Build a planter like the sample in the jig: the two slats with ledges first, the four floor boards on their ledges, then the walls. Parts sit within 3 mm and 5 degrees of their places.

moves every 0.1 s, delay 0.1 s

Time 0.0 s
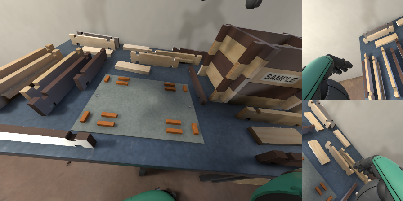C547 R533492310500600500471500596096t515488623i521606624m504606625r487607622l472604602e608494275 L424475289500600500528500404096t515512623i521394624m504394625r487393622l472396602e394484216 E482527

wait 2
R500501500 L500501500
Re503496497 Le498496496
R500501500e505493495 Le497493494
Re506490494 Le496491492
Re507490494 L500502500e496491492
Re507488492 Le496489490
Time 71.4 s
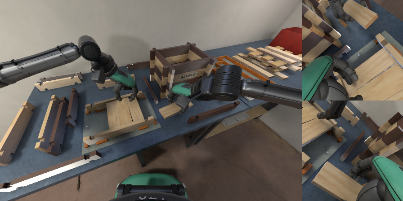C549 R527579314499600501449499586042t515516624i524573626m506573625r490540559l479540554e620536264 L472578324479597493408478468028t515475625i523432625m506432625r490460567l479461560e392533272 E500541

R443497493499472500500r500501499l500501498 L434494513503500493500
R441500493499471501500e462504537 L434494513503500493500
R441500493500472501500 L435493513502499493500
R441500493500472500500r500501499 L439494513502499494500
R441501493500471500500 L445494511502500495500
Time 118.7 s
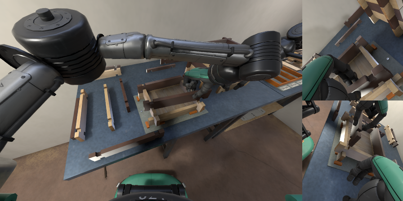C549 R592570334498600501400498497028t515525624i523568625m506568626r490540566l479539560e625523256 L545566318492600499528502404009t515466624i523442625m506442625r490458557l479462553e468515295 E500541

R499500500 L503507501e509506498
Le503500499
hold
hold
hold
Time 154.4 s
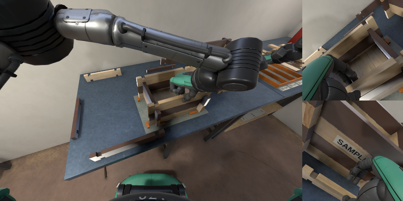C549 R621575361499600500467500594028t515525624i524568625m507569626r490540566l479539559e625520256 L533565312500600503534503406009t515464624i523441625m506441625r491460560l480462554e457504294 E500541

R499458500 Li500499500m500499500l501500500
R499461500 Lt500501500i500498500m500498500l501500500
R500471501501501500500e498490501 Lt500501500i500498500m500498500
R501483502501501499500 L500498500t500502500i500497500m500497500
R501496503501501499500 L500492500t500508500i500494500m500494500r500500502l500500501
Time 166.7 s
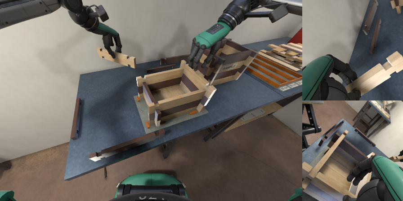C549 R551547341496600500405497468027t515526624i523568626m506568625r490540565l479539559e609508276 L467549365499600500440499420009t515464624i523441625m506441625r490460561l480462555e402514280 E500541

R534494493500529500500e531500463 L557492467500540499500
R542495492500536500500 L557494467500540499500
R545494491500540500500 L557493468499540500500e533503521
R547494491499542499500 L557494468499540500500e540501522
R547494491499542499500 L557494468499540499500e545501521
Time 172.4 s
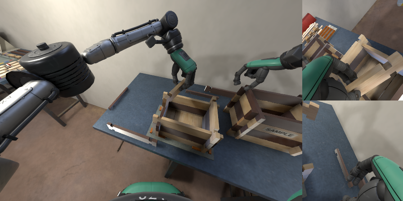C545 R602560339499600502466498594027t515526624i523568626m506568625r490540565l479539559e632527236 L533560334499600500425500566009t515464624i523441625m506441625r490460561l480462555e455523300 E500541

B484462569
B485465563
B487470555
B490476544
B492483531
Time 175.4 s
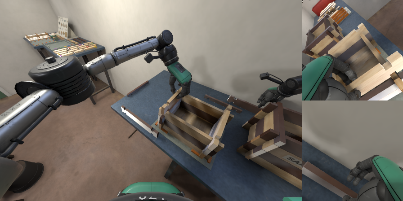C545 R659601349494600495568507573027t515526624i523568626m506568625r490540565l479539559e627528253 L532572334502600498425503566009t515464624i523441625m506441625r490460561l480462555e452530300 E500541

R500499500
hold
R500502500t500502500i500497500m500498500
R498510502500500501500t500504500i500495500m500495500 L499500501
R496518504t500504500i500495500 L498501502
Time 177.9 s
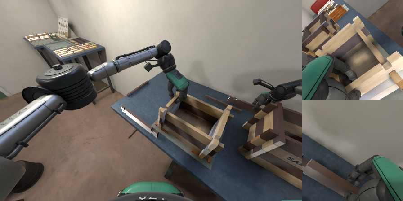C545 R658609351493600495568508572009t515534624i524557625m506558624r491540559l480538554e626529257 L532580335502600498425503566008t515465624i523441625m506441625r490460561l480462555e453535300 E500541

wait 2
R500493500 Lt501490497i499506498m500506498l499500500
R498485500 L500499500t499500500i500501500m500501500l500500499
R492477503 Lt500501500i500499500m500499500l501500500e499496500
R483471506 Lt500501500i500498500m500498500l501500500
R468469509501500500500 L499499500t500501500i500497500m500497500
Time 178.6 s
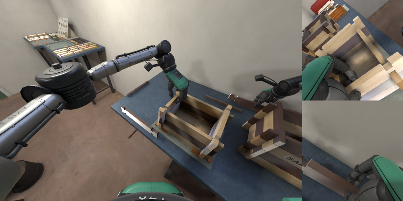C545 R655602352493600495568508573009t515534624i524557625m506558625r491540559l480538554e626528256 L532580335502600498425503566012t515467624i523440625m506440625r490460561l480462554e452534300 E500541

R454469512 L499498500t500502500i500497500m500497500
R443469512500499499500e499488503 L499492500t500507500i500494500m500493500r500500502l500500501
R437469510500499499500e497487506 L500485500l500500502
R435469505e496489506 L500478500i500496500r500500502l500499504
R435469501501499500500e496490507 L499474499r500500502
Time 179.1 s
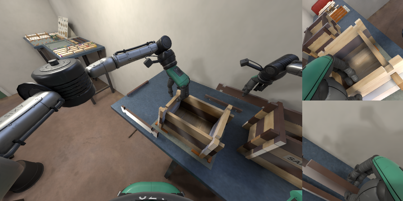C545 R628586356495600497568506573009t515534624i524557625m506558625r491540559l480538554e626523255 L532575335502600498425503566025t515473624i523433625m506433625r490460563l479462556e452532300 E500541

R435469495e495488507 L494481498500495500500r500500502l500499503
R435469491500499500500e494487509 L488491497500488500500r500500502
R435470486500499500500e493487510 L475498496500477500500
R436470482500499500500e493486509 L465499495500467500500
R438473476500499500500e492487510 L457500493500459500500
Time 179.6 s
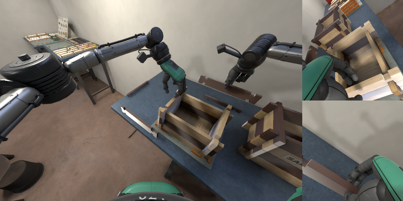C545 R594570352495600498567504574009t515534624i524557625m506558625r491540559l480538554e623517259 L524569334502600499411502545027t515474624i523432625m506432625r490460566l479461560e440529300 E500541

R441479472500499500500e491488511 L455502491500456500500
R448489471500499500500e491489511 L455512490500455500500
R456497473e491491511 L456523491499455501500
R470503481e493495509 L457532491499456501500
R483505489e495497506 L458538492499457500500
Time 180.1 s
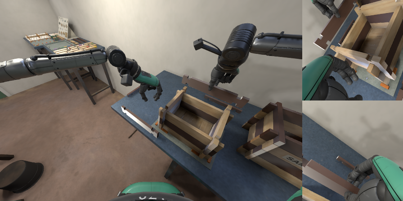C545 R567563338496600499566503575009t515534624i524557625m506558625r491540559l480538554e620511265 L501576330500600501406501466027t515474624i523432625m506432625r490460566l479461560e405524286 E500541

R492504495 L465542493499464500500
L473545495499472500500
L484543497500483501500
L493536499500492501500
L499521500
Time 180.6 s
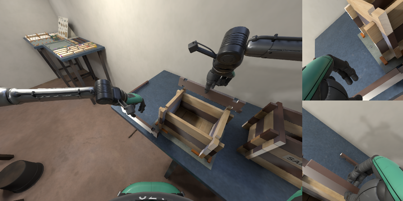C545 R564564336496600499566504575009t515534624i524557625m506558625r491540559l480538554e618510266 L486598327500600500435500424027t515474624i523432625m506432625r490460566l479461560e393529276 E500541

hold
hold
hold
hold
R500500498 L500510501500499501500t500498500i500502500m500503500
R500502496500499500500 L500520501t500496500i500504500m500505500
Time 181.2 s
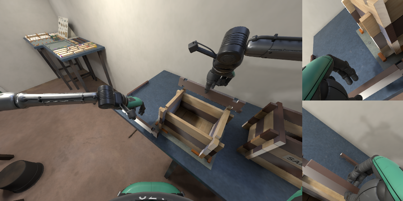C545 R564564336496600498566504575009t515534624i524557625m506558625r491540559l480538554e618510266 L486602327500600500435500424027t515474624i523432625m506432625r490460566l479461560e394532276 E500541

R500503497 L499521500500499501500m500505500
R500504498 L500515500t500496500i500504500m500505500
R500507499 L500509500t500497500i500504500m500505500
R500511499 L500504500t500497500i500504500m500505500
R500512499 L500502500t500497500i500504500m500505500
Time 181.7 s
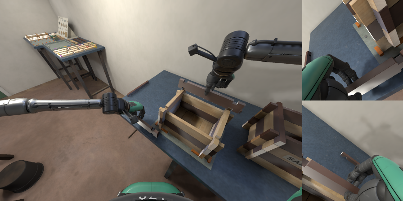C545 R564567335496600498565504576009t515534624i524557625m506558625r491540559l480538554e619511266 L486610328499600500437499423015t515469624i523438625m506440626r490460566l479461560e395536277 E500541

R500510500 Lt500496500i500505500m500501500
R500508500 Lt500499500i501500500m500501499
R500507500 Lt501491497i500503498m500505497r500500499l500500499
Lt502483494i499506497m500509496r500500497l500500497
R500501500 Lt502478492i498510497m499511495
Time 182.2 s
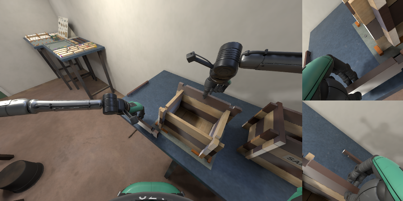C545 R564572335496600498565504576009t515534624i524557625m506558625r491540559l480538554e619513266 L486611328499600500437499423011t515467624i524441625m506441625r490460566l479461559e395536277 E500541

Li498510497m499511495r500500497l501500497
R500500499 Lm499512495r500500497l501499498
Li498510496l501501498
hold
hold
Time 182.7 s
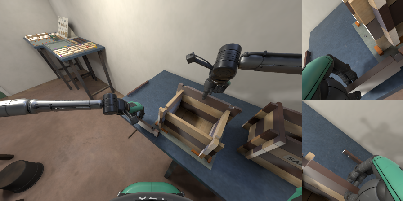C545 R564572335496600498565504576009t515534624i524557625m506558625r491540559l480538554e619513266 L486611328499600500437499423009t515466624i523442625m506443625r491460561l479462555e395536277 E500541

hold
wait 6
R500499500t501510497i499494498m500495498l499500500 L500492500
Rt500501500i500499500m500499500l500500501 L500484500
Rt500499500i500501500m500501500l501500500 L500472500e495485497
Rt500499500i500502500m500502500l501500500 L500462499e496481497
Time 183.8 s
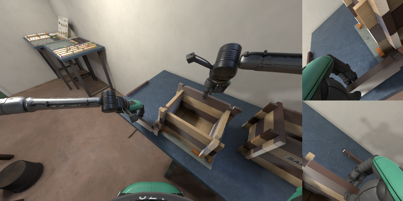C545 R564572335496600498565504576012t515532624i524558626m506559625r491540559l479538554e619513266 L486605328499600500437499423009t515466624i523442625m506443625r491460560l479462555e394533277 E500541

R500499499t500498500i500502500m500502500 L502457496e495479496
R500497500t500498500i500503500m500503500 L504457492500500500500
R500492500t500493500i500509500m500507500r500500502l500500501 L511457481
R500486500t500495500m500507500r500500504l500500502 L520458469500501500500
R500478500r500499503l500501504 L531459460
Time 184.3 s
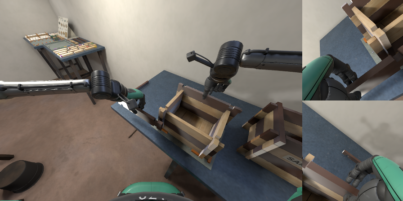C545 R564570335496600498565504576023t515527624i524565626m506565625r491540560l479538555e619513266 L489584322499600501437500423009t515466624i523442625m506443625r491460560l479462555e393526275 E500541

R501474500i499502500r500500502 L541461456500501500500e524477521
R507484503r500500502l500501503 L549466461500502499500e536475528
R515498508 L555472470e548478532
R528505515500500499500r499500502 L560481481500502500500e558482533
R541508522 L562488491e562487529
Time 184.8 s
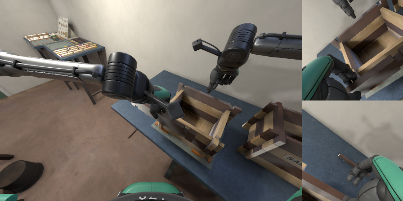C545 R568563337496600498565504576028t515525624i523568626m506568625r491539564l479539559e620511264 L513566303500600501435501424009t515466624i523442625m506443625r491460560l479462555e408515287 E500541

R550517526r500500502e509510487 L558495499500501499500e557492522
R554526528r500501501 L550499504500501499500
R555533529501499499500r500501501 L534503506
R555540529 L519505505
R554542528502500498500 L507504503
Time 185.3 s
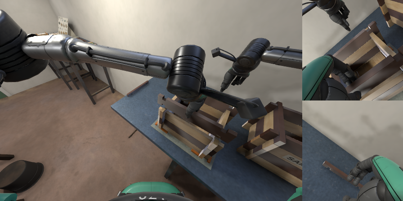C545 R595575352497600498565503576028t515525624i523568626m506568625r490540566l479539559e623517260 L538565303500600501433501426009t515466624i523442625m506443625r491460560l479462555e436511297 E500541

R550543527e497510509
R540546521e494509513
R528547515501499499500e493511514
R515543508e494511511
R505536502
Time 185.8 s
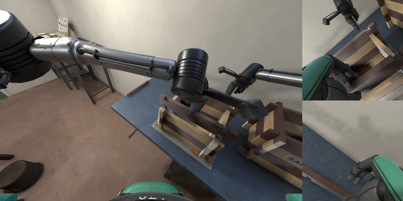C545 R617600363499600499564501577028t515525624i523568626m506568625r490540566l479539559e622523265 L540566304500600501433501426009t515466624i523442625m506443625r491460560l479462555e438512298 E500541

R500521500
R499507500
hold
hold
hold
R499508501t500502500i500497500m500498500 L500502499500501500500
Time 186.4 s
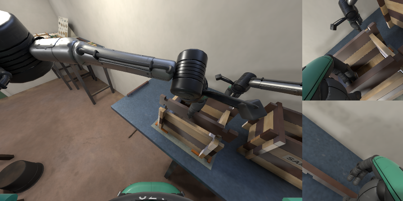C545 R617607364499600500564501577028t515525624i523568626m506568625r490540566l479539559e620526267 L540566304500600501433501426009t515466624i523442625m506443625r491460560l479462555e438512298 E500541

R498517502501501500500t500504500i500494500m500496500 L500505499
R498517502m500496500 L500509499500501500500
R499511501t500504500i500494499m500495500e499508501 L500512499
R500507500t500503500i500494500m500495500e500508500 L500512499
R501504499t500503500m500495500 L500510499
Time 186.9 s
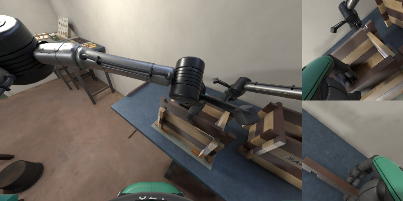C545 R617613365499600501565500576019t515529624i523562625m506563625r490540566l479539559e619529269 L540570303500600501432501427009t515466624i523442625m506443625r491460560l479462555e438513298 E500541

Rt500503500i500496500m500495500 L500508500
Rt500504500i500497500m500496500 L499507500
Rt501504499i500497499m500499499 L499505500
Rt502513496i499493497m500496497r500500497l500500498
Rt502521492i498490495m500492495
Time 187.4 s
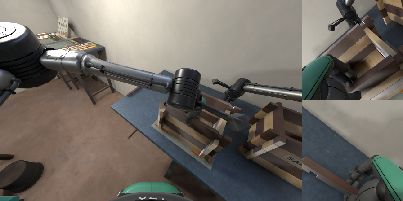C545 R617614365499600501565500576012t515532625i524557626m506558626r490540566l479539559e619530269 L540574303500600502432501427009t515466624i523442625m506443625r491460560l479462555e438516299 E500541

Rt502521492i498489496m500491496r500500497l501500497 L500500500
R500500500m499491496r500500498l502499497
hold
Rl501499498
Rt503519493
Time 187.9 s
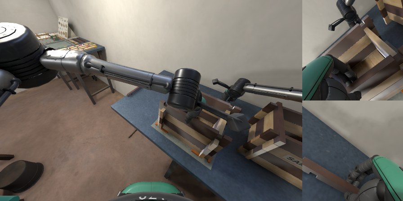C545 R617615365499600501565500576009t515534624i524557625m506558625r490540562l480538555e619530269 L540574303500600501432501427009t515466624i523442625m506443625r491460560l479462555e438516299 E500541

hold
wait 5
R500493500 Lt501489497i499505499m500506498
R500484500 L500499500t501500500i500501500m500501500
R499471500 Lt500501500i500499500m500499500
R499461500 Lt500501500i500498500m500498500
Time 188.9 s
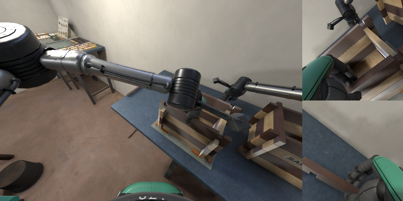C545 R617610364499600501565500576009t515534624i524557625m506558625r490540562l480538555e620528267 L540574303500600501432501427011t516468624i523442625m506443626r491460560l479462555e438516299 E500541

R500457500 L500499499t500501500i500498500m500498500
R499456500 L500497500t500502500i500497500m500497500
R497457498500498500500e505487490 L500492500t500507500i500493500m500491500r500500502l500500501
R493456497500494500500e505486490 L500486500t500506500r500500503l500500503
R482456491499485500500 L500478500i500495500r499499503
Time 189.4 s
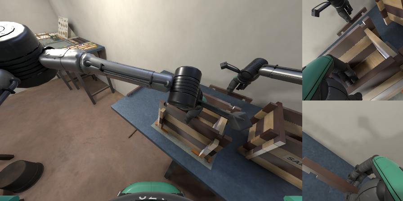C545 R616589364499600501564499577009t515534624i524557625m506558625r490540562l480538555e623524263 L540573303500600501432501427019t515471624i523437625m506438626r491460561l479462555e438515298 E500541

R470456485499475500500e506496489 L498474500r499500503l500500503e497486496
R459457479499466500500e510498475 L492481501500501500500m500499499
R451459475500459501500e510500474 L485491503500503500500r500500502
R447467473500456501500e507500479 L470497508500505500500l500499501
R447477474499455501500 L456498512500508500500
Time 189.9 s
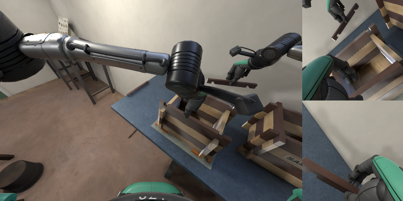C545 R600567355500600501520499598009t515534624i524557625m506558625r490540562l480538555e627521252 L536563304500600502431501428028t515475624i523432625m506432625r490460565l479462559e433511297 E500541

R446488474499455501500 L445499515500510500500
R446495474499455501500 L441501516499511500500
R447498473499455501500 L440504517499511500500
R448498473499455501500 L440508517500511501500e450515463
R448498473500456501500 L439512517500511501500e455516460
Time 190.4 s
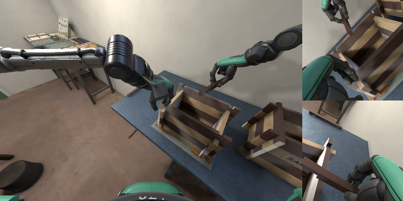C545 R572560341501600501442500582009t515534624i524557625m506558625r490540562l480538555e629521249 L509564312501600501419501441028t515475624i523432625m506431625r490460566l479461560e404518284 E500541

R448499474499456501500e490492523 L439514517500511501500e461516459
R450499475499458501500e487491527 L439516517500511501500e469515461
R456497478499463501500e486491527 L439515518500511501500
R468499484499473501500 L440516517499511501500
R480499490499483501500 L440516517500511501500
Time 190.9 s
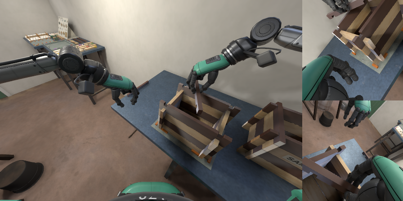C545 R545559326501600502401500514009t515534624i524557625m506558625r490540562l480538555e622517263 L473572322500600501408501460028t515475624i523432625m506431625r490460566l479461560e383527260 E500541

R491499495499492501500 L440516517500511501500
L440516517500511501500
L440515517500511501500
L439515517500511501500
L439516517500511501500
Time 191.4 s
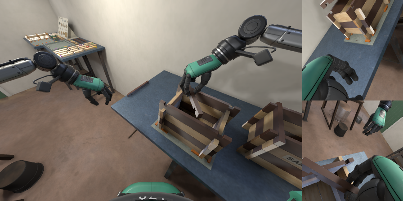C545 R541558325500600501400500503009t515534624i524557625m506558625r490540562l480538555e621517265 L444580330500600500403500477028t515475624i523432625m506431625r490460566l479461560e380530254 E500541

L440516517500511501500e504501510
R500500500 L445516516500511501500
R500500500 L451515514501510502500
L464516510500507502500
L478514506500504501500
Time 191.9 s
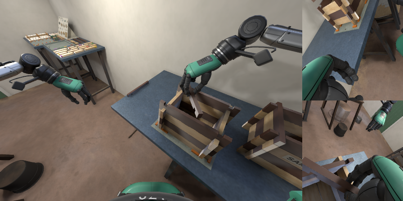C545 R541558325500600501400500504009t515534624i524557625m506558625r490540562l480538555e621517265 L411589339500600500400500497028t515475624i523432625m506431625r490460566l479461560e383533260 E500541

L490508503
hold
L500500500
hold
B500500499
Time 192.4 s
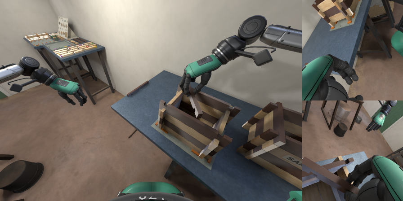C545 R541558325500600501400500504009t515534624i524557625m506558625r490540562l480538555e621517265 L407592340500600500400500500028t515475624i523432625m506431625r490460566l479461560e383533261 E500541

B501502494
B503506483
B505511470
B507516458
B510520448
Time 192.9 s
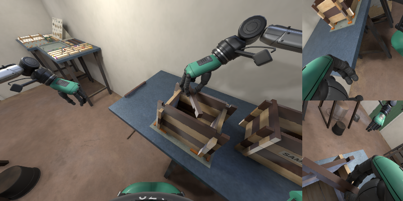C545 R541558325499600501400499504009t515534624i524557625m506558625r490540562l480538555e620517263 L407592340499600500400499500028t515475624i523432625m506431625r490460566l479461560e383533264 E500541

B512522439
B513524431
B513526426
B514528423
B515528422
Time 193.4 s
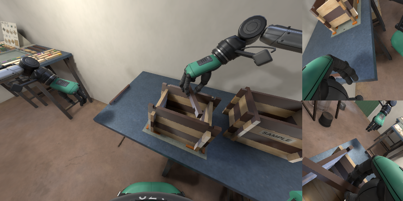C545 R541558325499600501400499504009t515534624i524557625m506558625r490540562l480538555e620517262 L407592340499600500400499500028t515475624i523432625m506431625r490460566l479461560e383533266 E500541

B515527423
B514526427
B512524432
B511522439
B509519448
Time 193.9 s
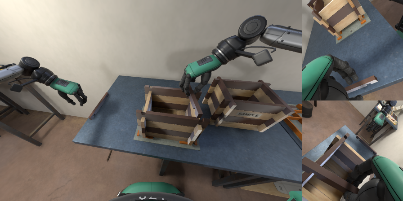C545 R541558325500600501400500504009t515534624i524557625m506558625r490540562l480538555e621517263 L407592340499600500400499500028t515475624i523432625m506431625r490460566l479461560e384533264 E500541

B507515459
B505511470
L501499499 B503506483
hold
hold
